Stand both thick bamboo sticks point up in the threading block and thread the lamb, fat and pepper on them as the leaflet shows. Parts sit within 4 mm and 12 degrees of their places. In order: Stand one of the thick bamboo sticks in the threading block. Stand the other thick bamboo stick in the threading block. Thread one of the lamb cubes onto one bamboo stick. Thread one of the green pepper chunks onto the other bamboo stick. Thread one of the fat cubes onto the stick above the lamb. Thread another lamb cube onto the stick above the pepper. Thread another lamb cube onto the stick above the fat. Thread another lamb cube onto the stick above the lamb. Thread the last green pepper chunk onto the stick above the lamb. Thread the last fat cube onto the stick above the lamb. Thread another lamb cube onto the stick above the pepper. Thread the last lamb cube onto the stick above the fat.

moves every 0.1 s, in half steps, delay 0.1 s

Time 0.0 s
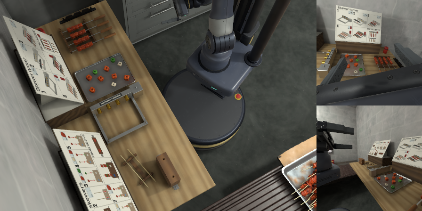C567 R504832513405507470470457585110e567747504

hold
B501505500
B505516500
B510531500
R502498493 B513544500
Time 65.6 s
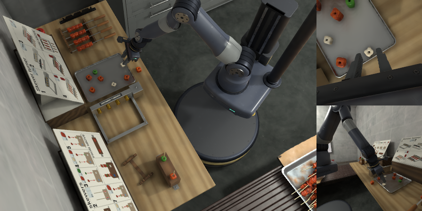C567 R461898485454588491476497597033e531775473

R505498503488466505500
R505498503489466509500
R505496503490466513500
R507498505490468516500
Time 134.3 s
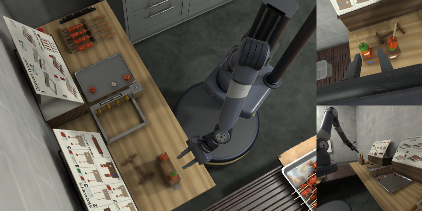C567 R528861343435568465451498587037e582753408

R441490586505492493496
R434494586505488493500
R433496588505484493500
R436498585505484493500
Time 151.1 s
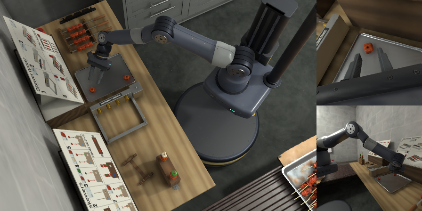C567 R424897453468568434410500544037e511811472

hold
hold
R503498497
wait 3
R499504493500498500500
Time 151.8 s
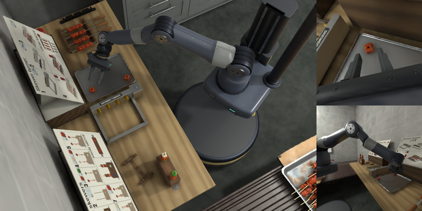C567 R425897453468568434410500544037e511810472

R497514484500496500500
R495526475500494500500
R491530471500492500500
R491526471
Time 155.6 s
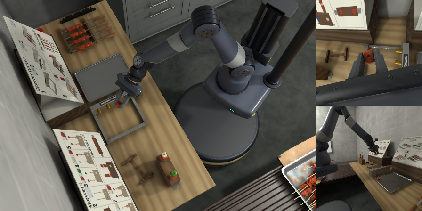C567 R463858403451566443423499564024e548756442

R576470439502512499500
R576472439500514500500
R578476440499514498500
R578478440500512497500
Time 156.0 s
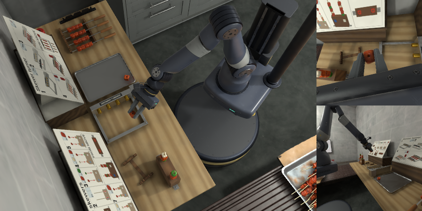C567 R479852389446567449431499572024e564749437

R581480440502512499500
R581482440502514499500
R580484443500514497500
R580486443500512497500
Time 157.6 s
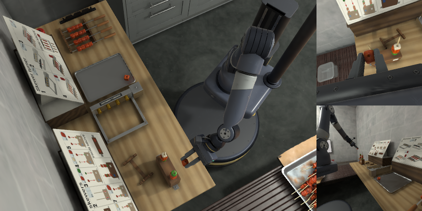C567 R531846336434567466453499588024e587749416

hold
hold
hold
R495500504
hold
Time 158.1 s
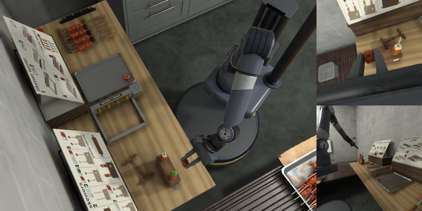C567 R531846336434567466453499588024e587749416

hold
hold
R486498493
R472500485
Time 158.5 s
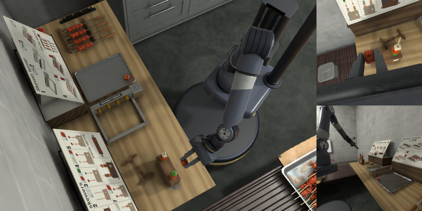C567 R530846337434567466453499588024e586749416

R462504480
R459506477
R470514483502500499500
R482524491
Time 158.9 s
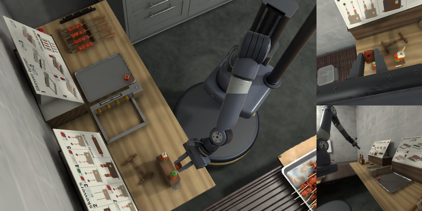C567 R524846333434567466453499588024e583751412

R493530498
R498532501
R500540503
R503548503
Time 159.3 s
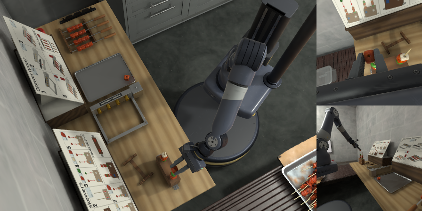C567 R521853331435568466453498588024e580754407

R503548503
R500542503
R500530503
R500520503
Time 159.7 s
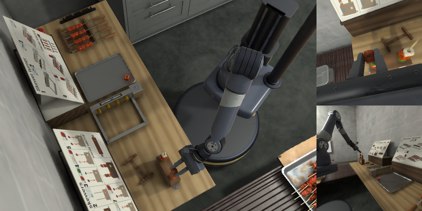C567 R521863331435568466453498588024e578757401

hold
R500502503
hold
hold
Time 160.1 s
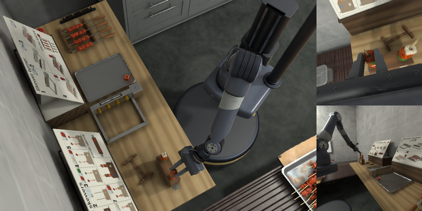C567 R521866331435568466453499588024e577759399

R501500502500500500513
hold
hold
hold
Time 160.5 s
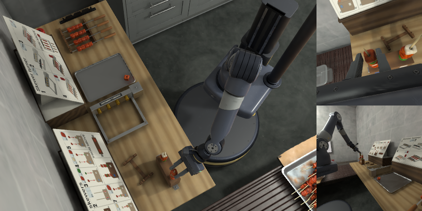C567 R521866331435568466453499588031e577759399

R505494506
R519484513
R532474526
R545462541
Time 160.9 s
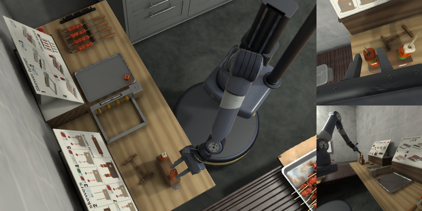C567 R523865332435568466453499588037e579757401

R534462560
R506470581503498497500
R475482594505494496500
R455490595505492493500
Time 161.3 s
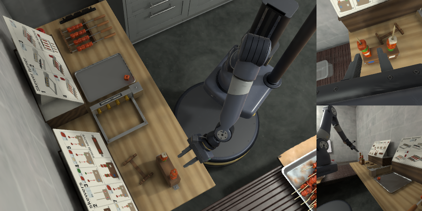C567 R529857344435568466452498588037e584750413

R445496596505488493500
R442500596505484493500
R443502594505482493500
R445502590503480495500
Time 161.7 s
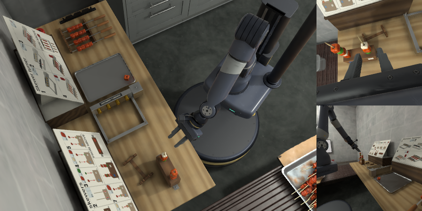C567 R520856362441572463445498584037e582746428

R446504592503478495500
R449506592502480496500
R451510594500480497500
R451510594499478498500
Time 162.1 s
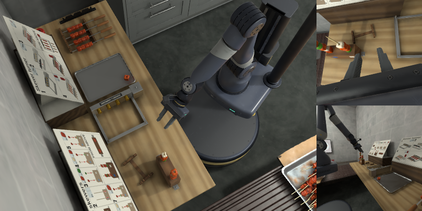C567 R508857385452576455431500573037e579745438

R451512594499478498500
R452514595500480500500
R453514594498480501500
R453516597497480503500
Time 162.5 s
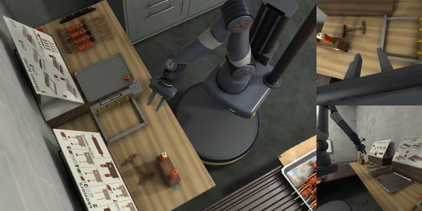C567 R499860405461575447420502561037e570747444

R455518595497482503500
R456520594497482503500
R459522594497482503500
R459524597498484504500
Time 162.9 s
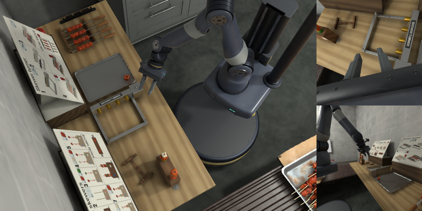C567 R489864426469573439412502548037e557752454

R462524595500484503500
R462526595500482503500
R462530597500482503500
R463530593500484503500
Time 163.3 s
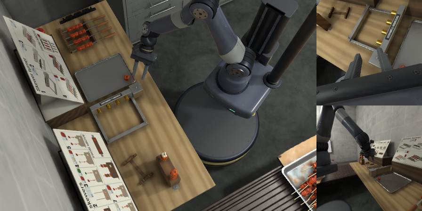C567 R481869447476571434407501536037e545761467

R465532592500484500500
R465534592500486500500
R465546579501490502500
R467562557501492502500
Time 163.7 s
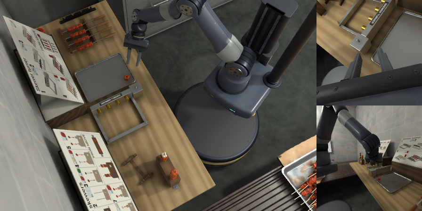C567 R473876468484571431403501524037e535774480

R474572522502494499500
R481576490503496497500
R490566472
R497542474
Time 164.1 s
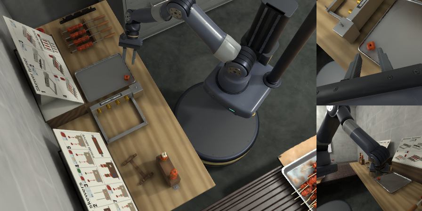C567 R468891475488571431402501519037e527789486

R500522484
R500506494
hold
hold
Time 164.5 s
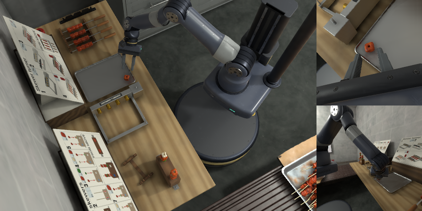C567 R467897471488572431402501519037e524792485

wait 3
R503498497
R505498496
hold
hold
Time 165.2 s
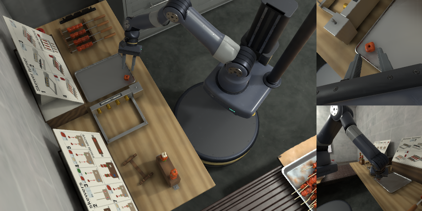C567 R467897471488572431402501519037e524792485

hold
R498506491
R494514484
R494524474500498500500
R493528470
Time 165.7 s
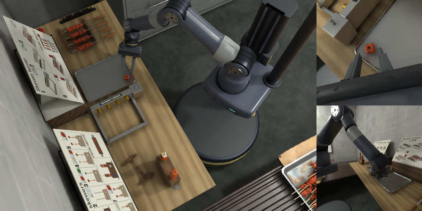C567 R466899469488572431402501519037e523793484

R495526473
R498520478
R500516484
R500510487
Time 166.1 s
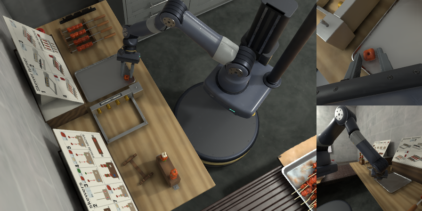C567 R465905464488572431402501518037e520796482

R501504492
hold
hold
R502500499501498502493
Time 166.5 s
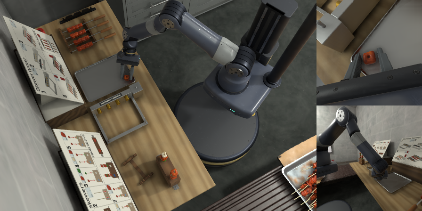C567 R465906462488572431402501518037e519797481

hold
R500498500500500500500
R501498502500500500493
hold
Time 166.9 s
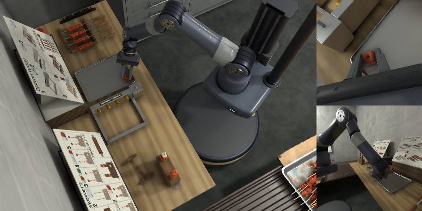C567 R465906462488572431402501517030e519797481

R502500499500500500493
R502500499
R502500499500500500493
R502496499
R502482499
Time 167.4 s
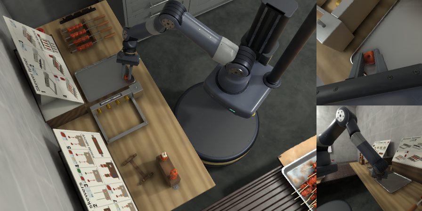C567 R465906462489572431402501517024e519797481

R503464497
R505434493498502501500
R507410486497504503500
R515402472497510503500
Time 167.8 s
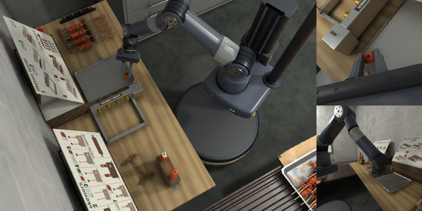C567 R465896461487571431402500519024e522791480

R524406454495516504500
R530418439497520505500
R535430429497524505500
R538438421495526504500
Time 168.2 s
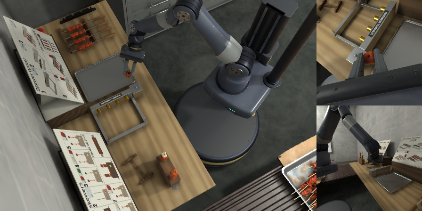C567 R470877451476569432405497531024e533773473

R541442418495526504500
R543448420497524503500
R545450420497524500500
R548454421497522500500
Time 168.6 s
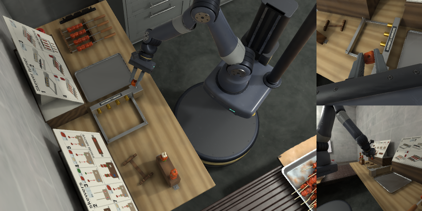C567 R478865433462567437413496549024e547758460

R551456418499522498500
R554460418499522498500
R554462418499522498500
R554464418499522498500
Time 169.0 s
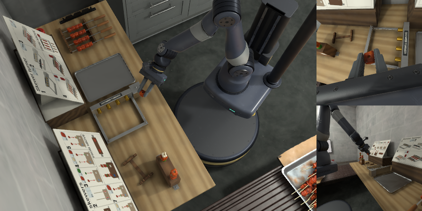C567 R489857415452567444422497563024e563749449

R557466418499520498500
R558470420499520498500
R556474424502520499500
R555478425502520499500
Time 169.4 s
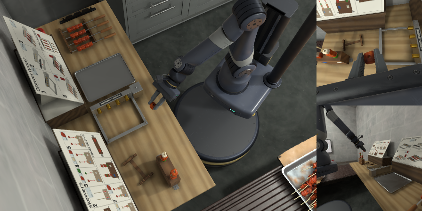C567 R499850400445568451432498574024e581744443

R555482428503520497500
R558486426500518494500
R562488422499516493500
R558494417499512493500
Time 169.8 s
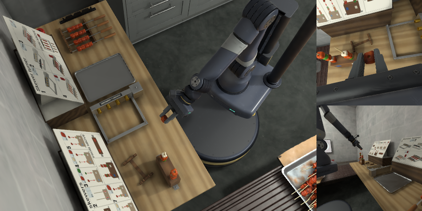C567 R512846382439570463446497584024e590743443

R552498409502510493500
R535506414503508495500
R520508421
R505506441
